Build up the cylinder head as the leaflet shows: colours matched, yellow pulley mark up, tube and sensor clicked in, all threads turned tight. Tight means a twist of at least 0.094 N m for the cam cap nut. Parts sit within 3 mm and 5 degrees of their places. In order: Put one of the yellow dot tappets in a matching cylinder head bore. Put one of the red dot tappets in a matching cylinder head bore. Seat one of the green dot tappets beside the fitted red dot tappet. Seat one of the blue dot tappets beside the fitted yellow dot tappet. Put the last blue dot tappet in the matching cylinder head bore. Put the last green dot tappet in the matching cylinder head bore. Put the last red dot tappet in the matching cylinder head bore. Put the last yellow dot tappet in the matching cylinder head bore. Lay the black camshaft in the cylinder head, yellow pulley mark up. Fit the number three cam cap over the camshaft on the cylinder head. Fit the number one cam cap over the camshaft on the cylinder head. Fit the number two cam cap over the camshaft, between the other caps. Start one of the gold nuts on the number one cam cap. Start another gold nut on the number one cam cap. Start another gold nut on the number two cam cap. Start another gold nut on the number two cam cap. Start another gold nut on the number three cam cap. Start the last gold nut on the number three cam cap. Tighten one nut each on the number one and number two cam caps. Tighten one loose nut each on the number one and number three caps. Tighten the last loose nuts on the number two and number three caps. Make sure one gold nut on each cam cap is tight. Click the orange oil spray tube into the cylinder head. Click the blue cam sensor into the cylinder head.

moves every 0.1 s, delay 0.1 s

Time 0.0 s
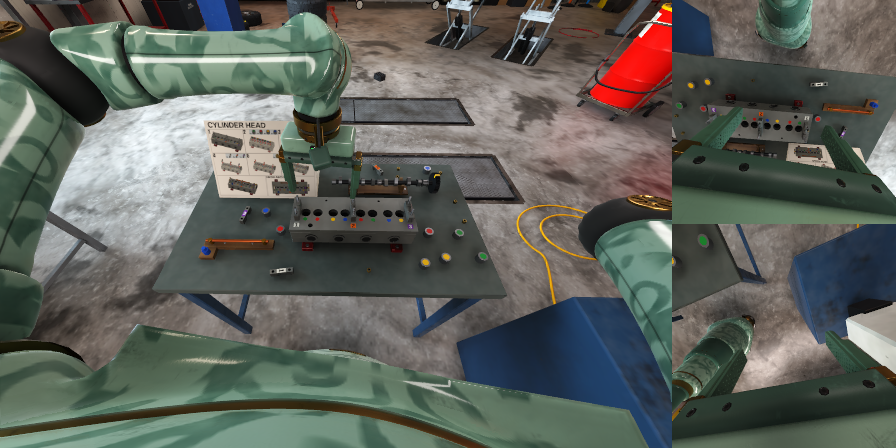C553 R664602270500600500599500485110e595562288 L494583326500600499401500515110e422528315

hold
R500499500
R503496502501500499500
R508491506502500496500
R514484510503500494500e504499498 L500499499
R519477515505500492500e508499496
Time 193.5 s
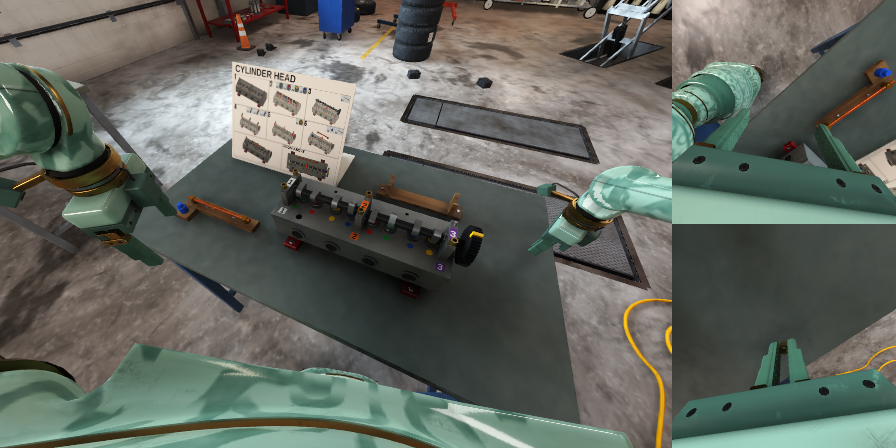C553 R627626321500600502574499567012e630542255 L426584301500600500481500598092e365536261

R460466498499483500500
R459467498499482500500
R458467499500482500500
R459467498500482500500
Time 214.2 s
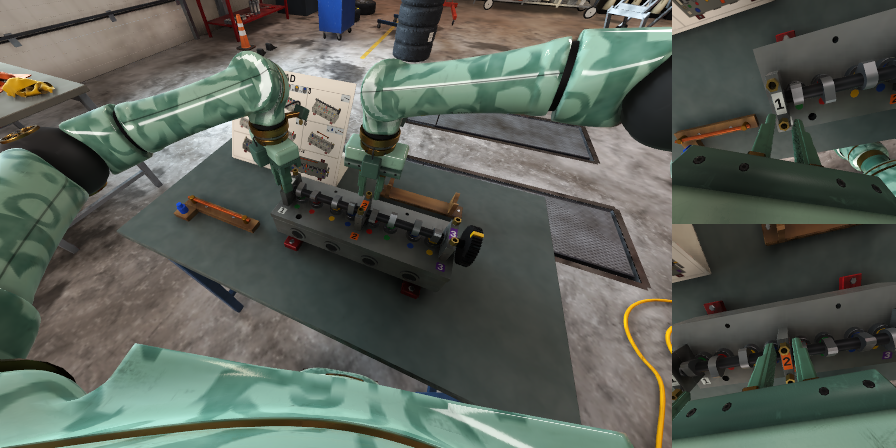C553 R519595338500600502597500476024e574521294 L470596344500600499572500430024e408550308

R500500499500440500500 L500499499501440500500
R500500499500440500500 L500499499501440500500
R500500499500439499500 L500499499500439499500
R500500500500440499500 L500499499500440499500
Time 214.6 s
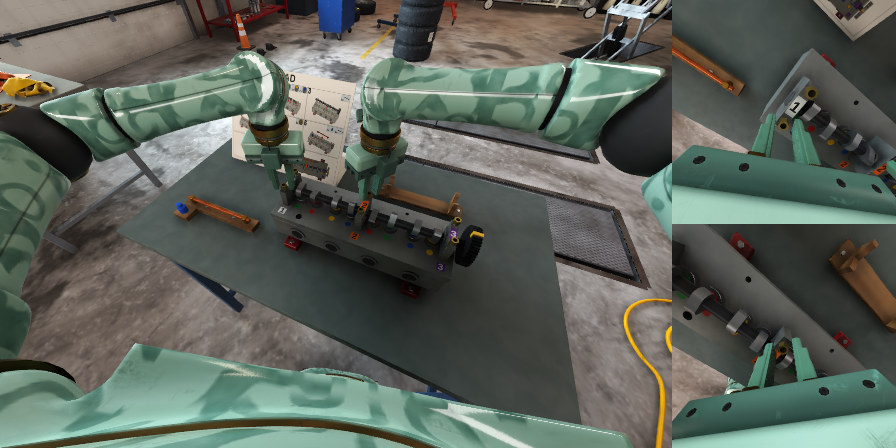C553 R519595338500600502580499560024e577529295 L470596344500600500599500510024e407544308

R500500500500440500500 L500499499500441500500
R500499499500440500500 L500499500500440500500
R500499499501440500500 L501499500500440500500
R499500499501440500500 L500500499500440500500
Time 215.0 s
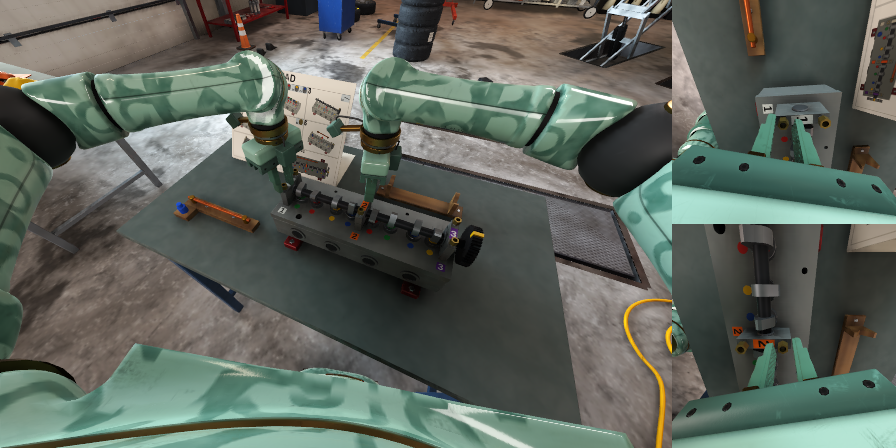C553 R520594338500600502507499600024e578537296 L470596344500600500557500583024e406538308

R499500499500439500500 L500500499500439500500
R500500499500440499500 L500499499500440500500
R500500500500440500500 L500499499500441500500
R499500500500440500500 L500499499500441500500
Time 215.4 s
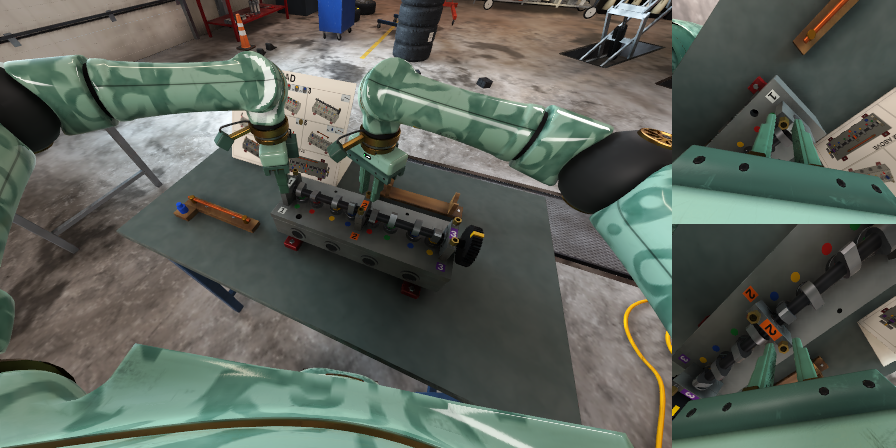C553 R520595338500600502428499569024e578544295 L470596343500600500473500596024e407532308

R500499499501440500500 L500499500500440500500
R500499499501440500500 L500499500500439500500
R500500500500440500500 L500499499500440500500
R500500500500440500500 L500499499500440499500
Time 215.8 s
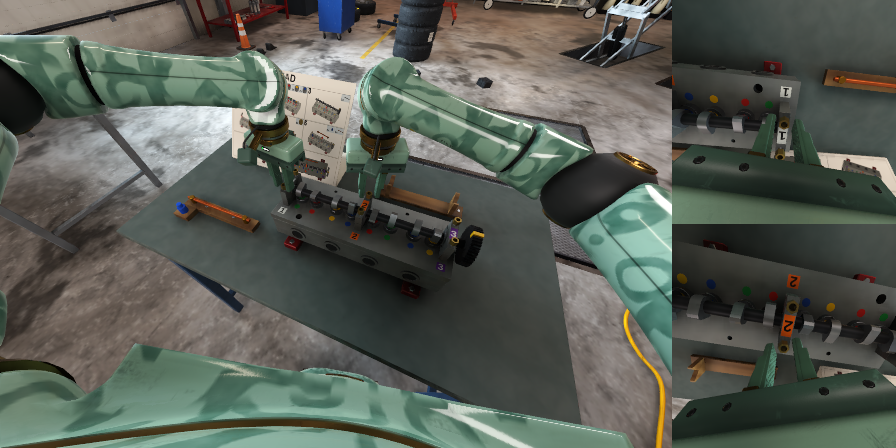C553 R519594338500600502401500489024e577551295 L470596343500600500409500541024e408526308

R499500499501440500500 L500500500500440499500
R499499499501440500500 L500500499500440500500
R500500499500444499500 L501499499500444500500e507482498
R501500500500464499500 L500499500500464500500
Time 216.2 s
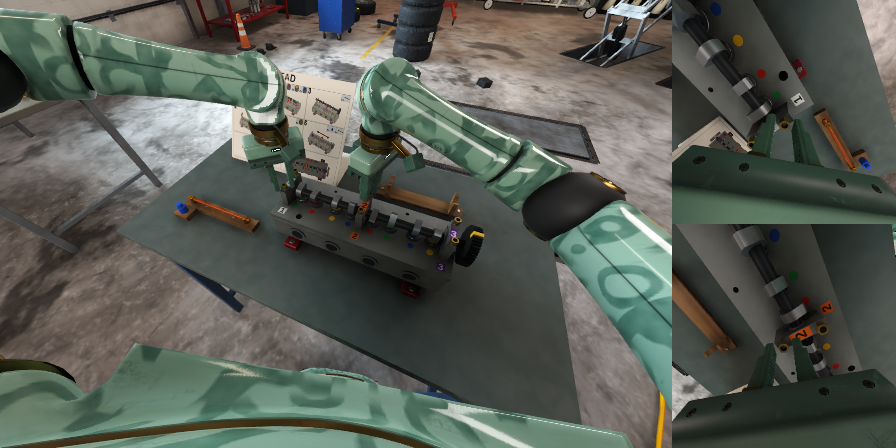C553 R519594338500600502444501417024e575557294 L470596343500600499410500457024e410520307

R500500500500486500476 L500499500500486500476
hold
hold
R500499500
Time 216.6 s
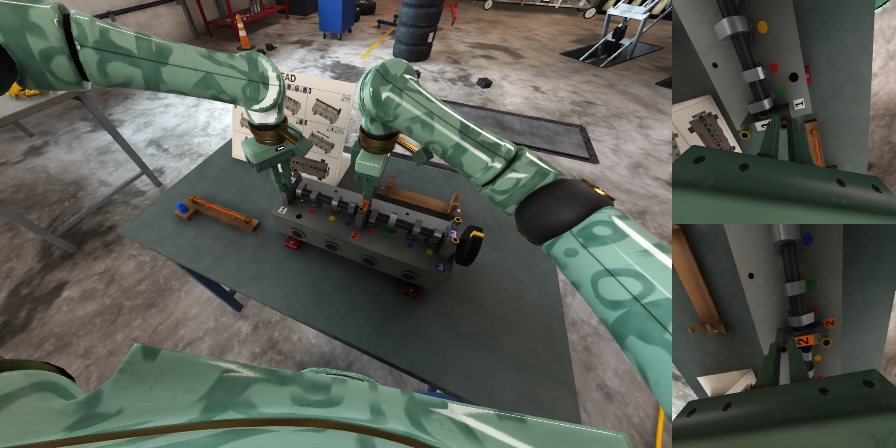C553 R520595338500600501464501407012e574559294 L470596344500600499421500438012e412517307

R500499500501504500500 L501499500500505500500
R500499500500525500500 L501499500500525500500
R500499500500547500500 L501499500500547500500
R500499500500558500500 L501499500500558499500
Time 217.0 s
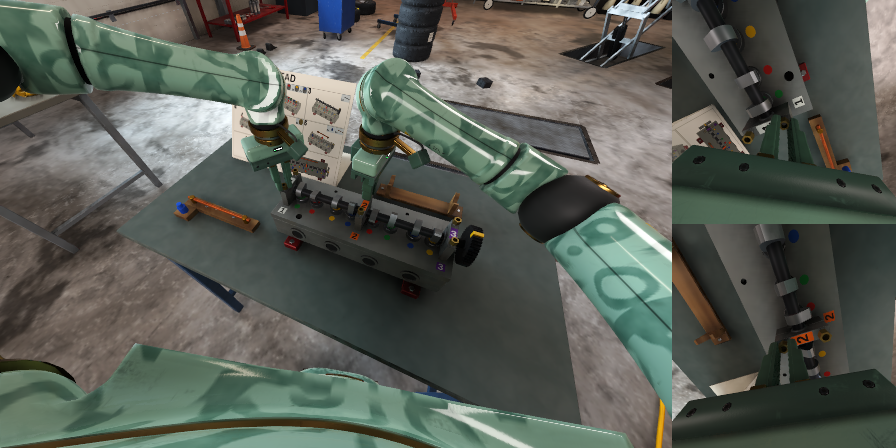C553 R519595338500600501443501418012e574558294 L470596343500600499410499457012e411518307

R500499500500561500500 L501499500500561499500
R500499500500561500500 L501499500500562500500
R500499500500561500500 L501500500500562500500
R500499499500560500500 L501499500500562499500
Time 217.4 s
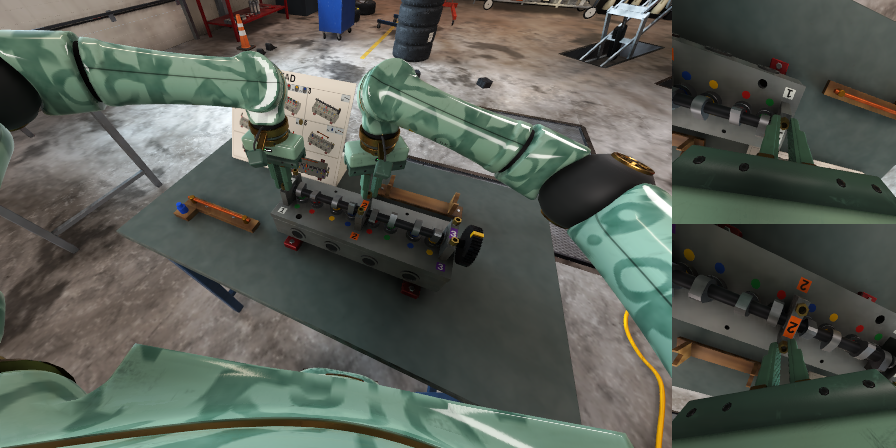C553 R519595338500600502401500490012e577551295 L470596343499600499409500541012e409525308

R500499499500561500500e502486501 L501499500500562499500
R500499500500561500500 L501499500500562500500
R500499500500561500500 L501499500500561500500
R500499500500560500500 L501499500500561499500
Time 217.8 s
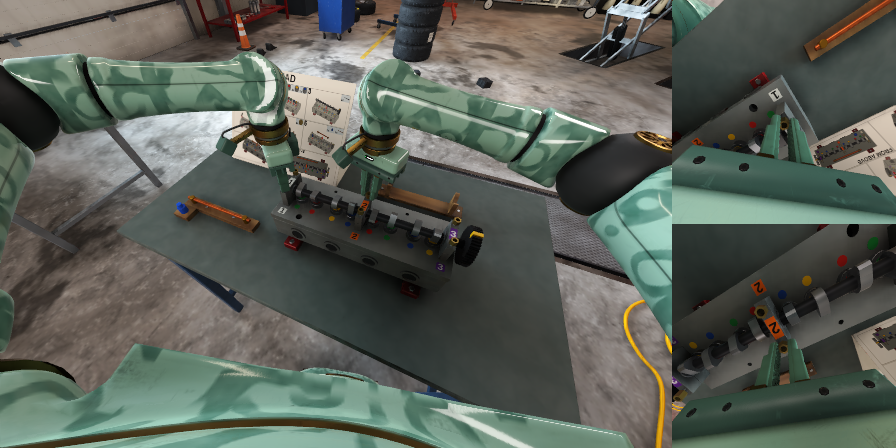C553 R520595338500600502429499570012e578545296 L470596343499600499473500596012e407532308

R499499500500560500500 L500499500500561499500
R499499500500560500500 L500500500500562500500
R499499500500561500500 L500500500500561500500
R500499500500561500500 L501500500500561500500
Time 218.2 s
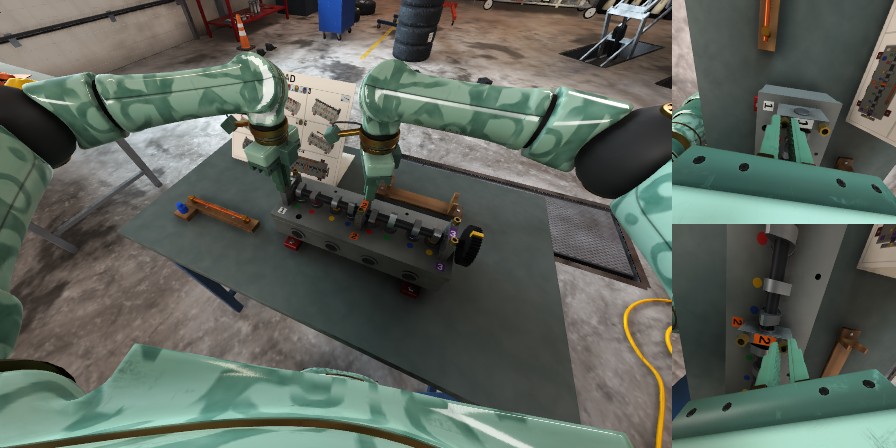C553 R520595338500600501507499600012e578538296 L470596344500600500557501582012e407538308

R500499501501560500500 L501500500500561500500
R500499501501561500500 L500500500500561500500
R500499501500561500500 L500500500500561500500
R500499501500560500500 L500500500499560500500
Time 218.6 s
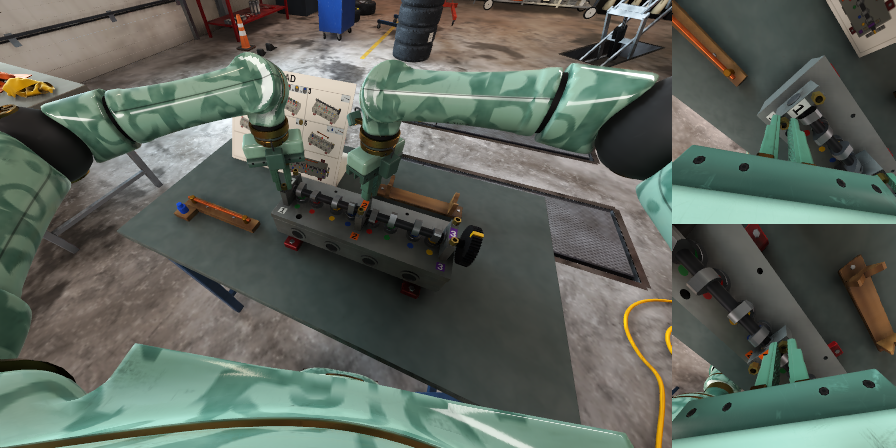C553 R519595338500600501581499558012e577530296 L470596344500600500600500509012e407544308

R500499502501560500500 L500500500499560500500
R500499502501560500500 L500500500500560500500
R501499502501561500500 L501500500500561500500
R501499502501562500500 L501500500500561500500
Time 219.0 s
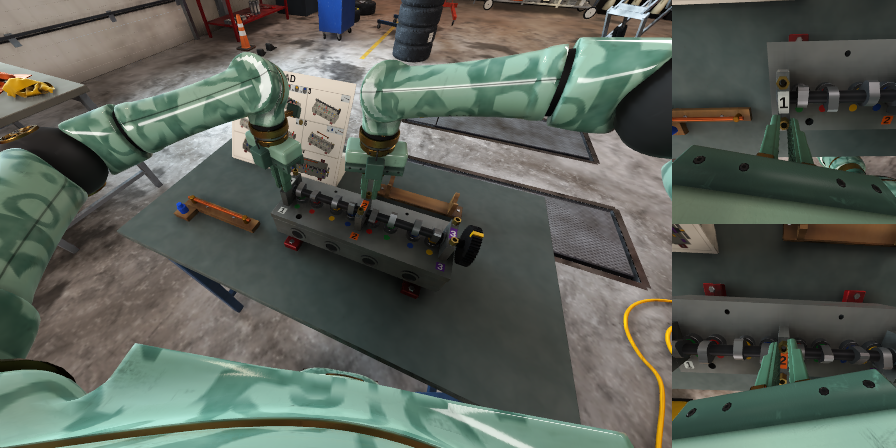C553 R519595338500600501597501476012e575524295 L470596344500600500571500430012e407550308

R501499502501557500500 L501500500500557500500
R501499502501536500500 L500500500499536500500
R501499502501514499512 L500500500499514500512
L500499500500502500500
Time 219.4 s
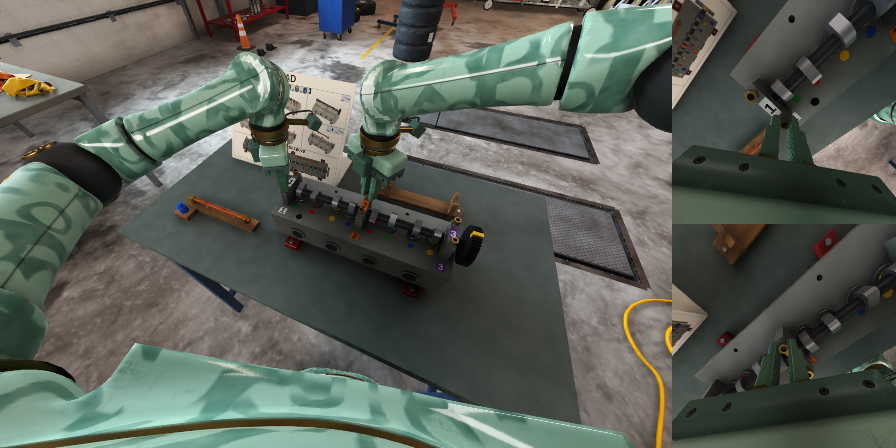C553 R519595338500600501564501423012e572517294 L470596344500600500516500401012e409555307

R501500500500500500500
hold
R500499499500496500500 L500500499500496500500
R499499499500475500500 L500500499500476500500
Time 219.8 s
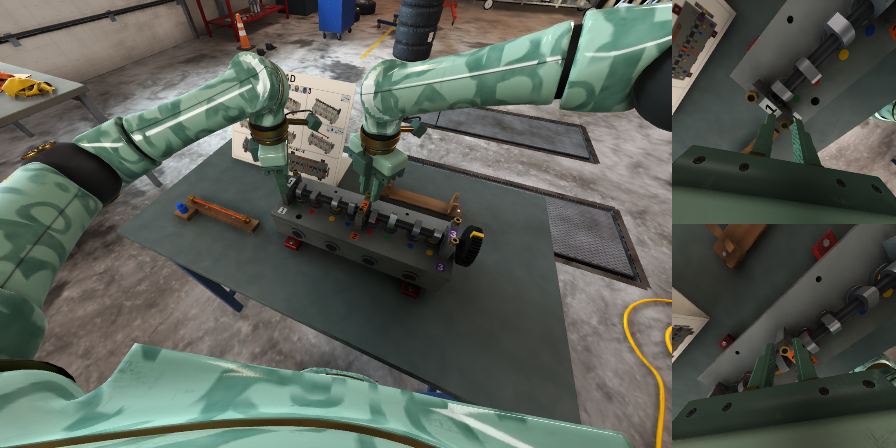C553 R520595338500600502562501422024e572517294 L470596344500600500514500401024e409555307

R499500499500453500500 L500500500500453500500
R500500499500442500500 L500499500500442500500
R501500500500440500500e507516502 L501499500500440500500
R500500499500439500500 L500499499500439500500
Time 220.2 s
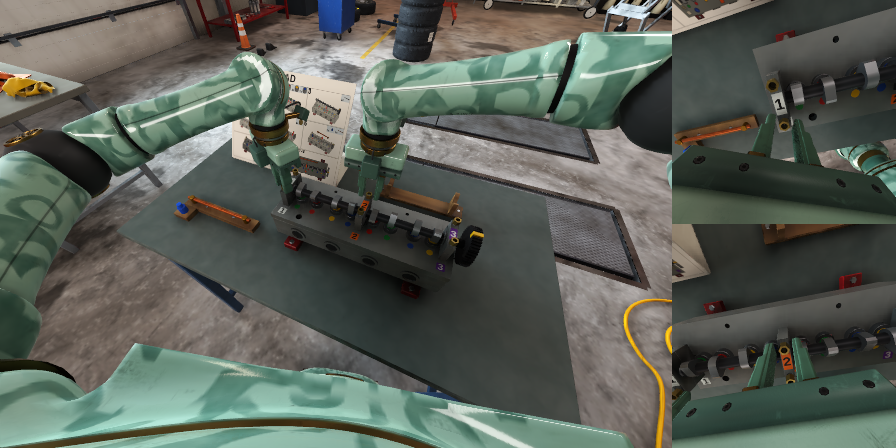C553 R519595338500600502597501476024e575522295 L470596344500600499571500430024e408551308

R500499499500440500500 L500499499501440500500
R499500499500439500500 L500499499501439500500
R500500500501439500500 L500499500500439500500
R500500499501439500500 L500500500500439499500
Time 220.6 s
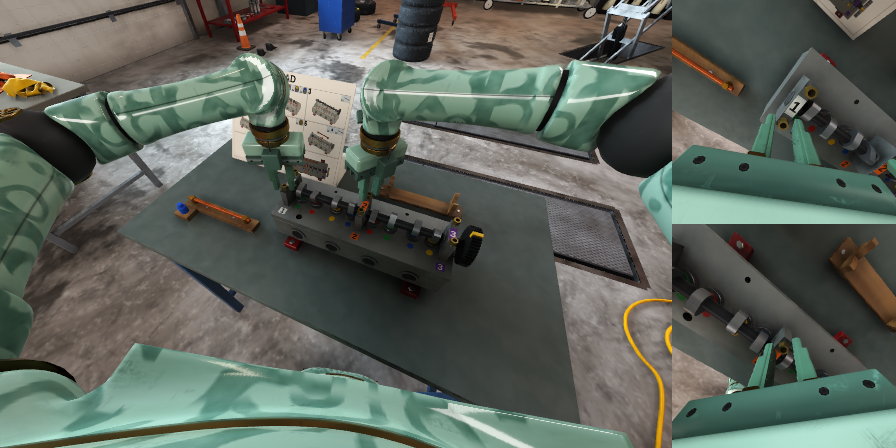C553 R519595338500600501581500559024e577530295 L470596344500600500600500509024e407545308

R500499499500439499500 L500500500500439500500
R500500499500440499500 L500499499500440500500
R499500500500440500500 L500499499500440500500
R500500500500439500500 L500499499500440500500
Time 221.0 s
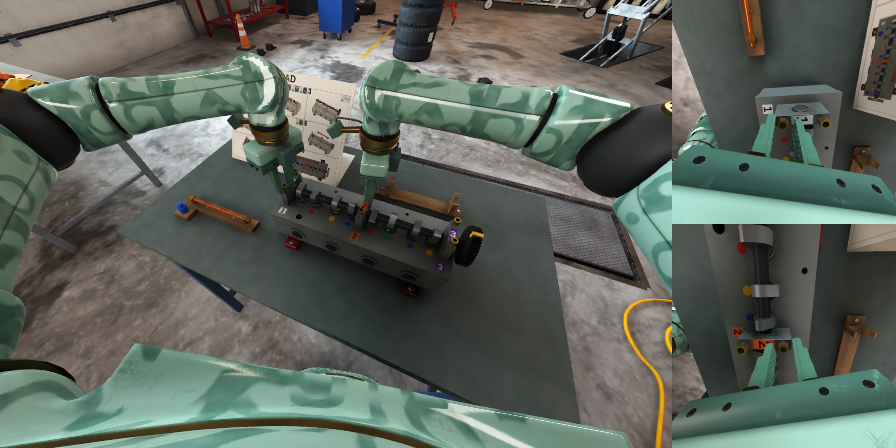C553 R520595338500600502517498598024e578537296 L470597344500600499565500576024e407539308

R500499499500440500500 L500499499500440500500
R500499499501440500500 L500499499500440500500
R499500499501440500500 L500499499500440500500
R499500499500440500500 L501499500500440500500
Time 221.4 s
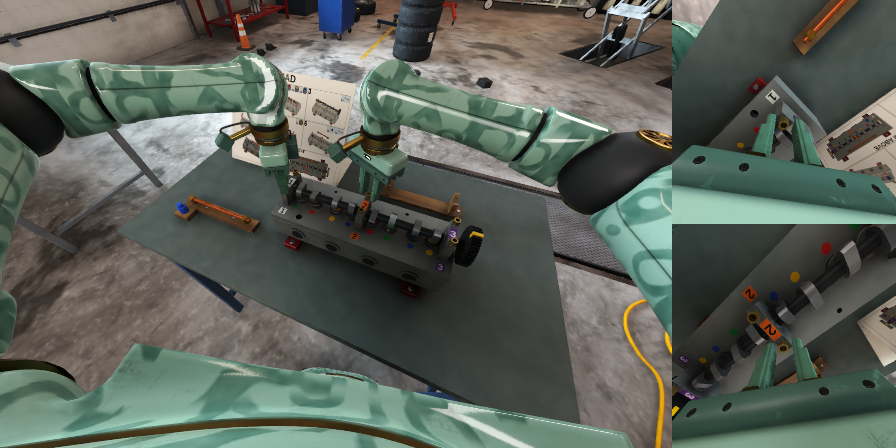C553 R520595338500600502428499569024e578544295 L470597344500600499473501596024e407533308

R500500500500440500500 L500499500500440500500
R500499500501439500500 L500500500500439500500
R500500499501440500500 L500499499500440500500e504483499
R500500499500439500500 L500499499500440500500
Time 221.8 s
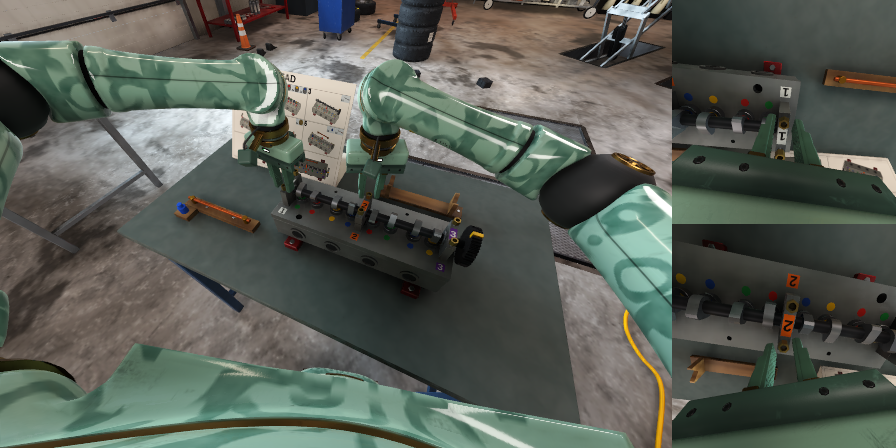C553 R519595338500600502401500490024e577551295 L470597344500600499409500542024e408528308

R500500499500439499500 L500499499500439500500
R499499500501440500500 L501499499500440500500
R499500499501443500500 L500499499501443500500
R500500499500463500500 L500499500501463500500
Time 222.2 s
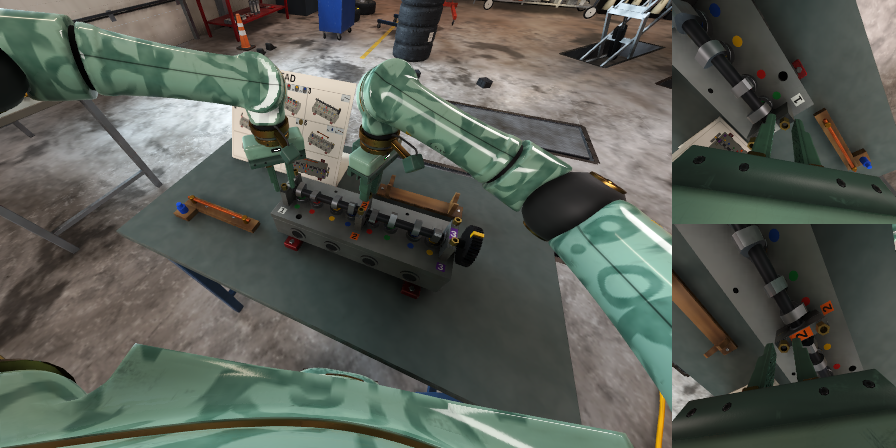C553 R519595338500600502435501424024e575557294 L470596343500600499405500467024e411520307

L500499500500486500500
R500499500500498500500 L500500499
L500500499
hold
hold
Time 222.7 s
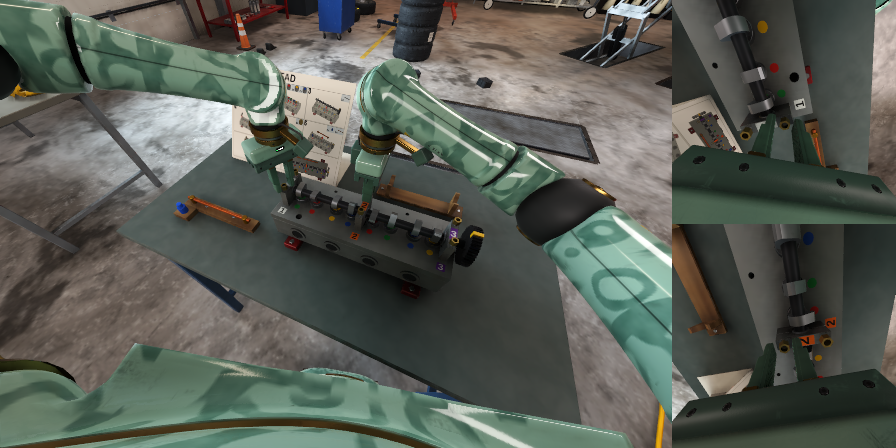C553 R519595338500600502464502407024e574559294 L470596343500600500421499438024e412518307

hold
L500499499
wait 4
R500500499500500500476 L500499499500500500476
hold
hold
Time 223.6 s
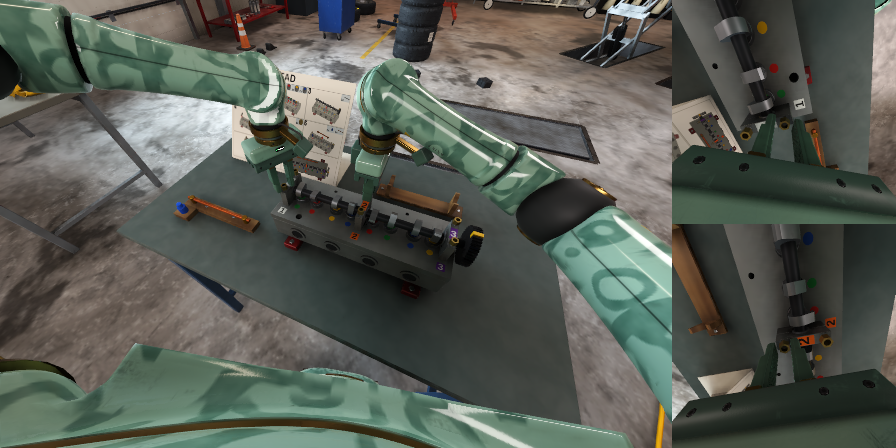C553 R519595338500600502463501407012e574559294 L470596343500600499421500439019e412518307

L500500500
R500500500500504500500 L500500500500504500500
R500500500500524500500 L500500500500524500500
R500500500500546500500 L500500500500546500500
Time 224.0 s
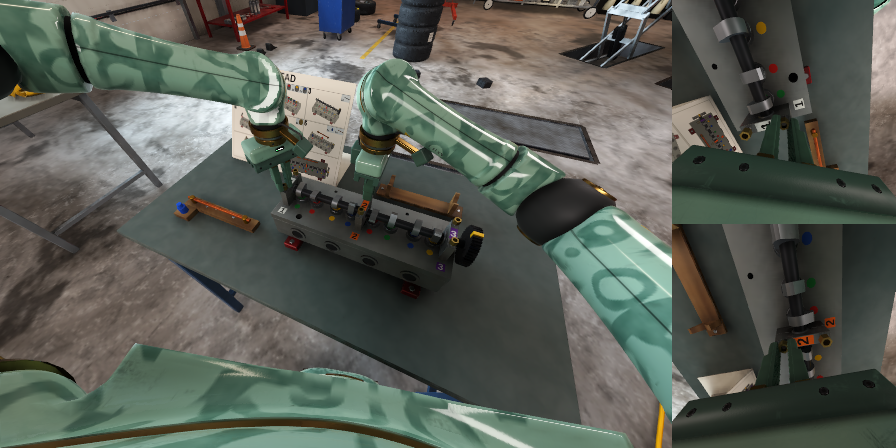C553 R519595338500600502462501408012e574559294 L470596343500600499420499440012e412518307

R500500500500558500500 L500500500500558500500
R500500500500560500500 L500500500500560500500e495513501
R500500500500560500500 L501500500500561500500
R500500499500560500500 L501500500500561500500
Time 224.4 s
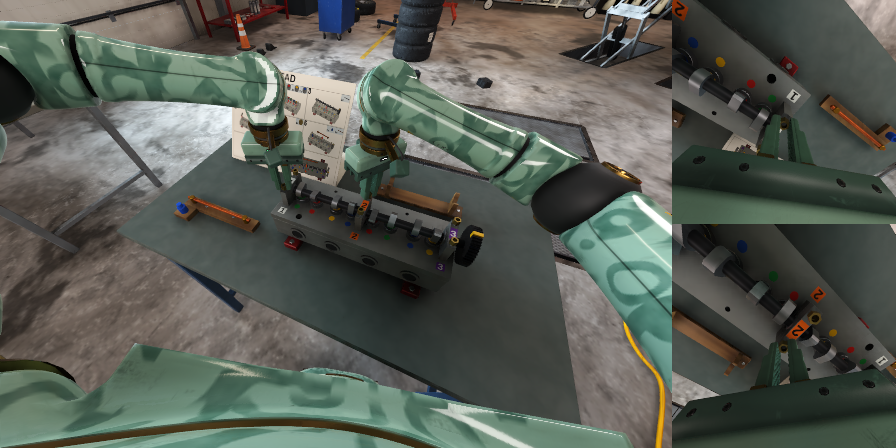C553 R519595338500600502409501459012e576553295 L470596343500600500401500510012e409524308

R500500499500561500500 L501500500499560500500
R500500499499561501500e502486502 L501500500499560500500
R500500499499560501500 L501500500500561499500
R500500500500561500500 L501500500500561499500
